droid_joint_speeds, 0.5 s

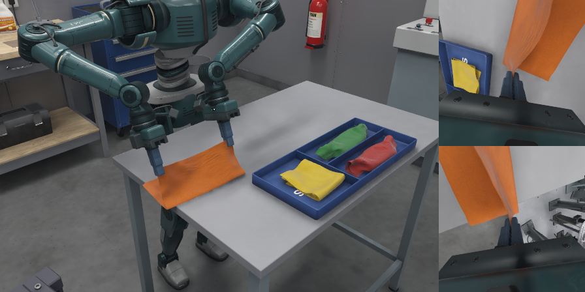R joints 101 83 -123 113 -112 52 -49, 429 -408 90, 36 0 -93, 93 -5 36, 2. L joints 92 -18 -114 72 -103 67 4, 446 -169 91, 37 -3 -93, -93 4 -37, 2. Torso joints 468. Base. Camera 1197 -885 665, -65 58 -49, 68 74 -2

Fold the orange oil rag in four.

[-0.06, 0.22, -0.17, 0.24, -0.53, -0.21, 0.35, 1.00, -0.18, 0.04, 0.02, 0.26, -0.50, 0.16, 0.32, 1.00, -0.003, 0.000, 0.000, 0.000]
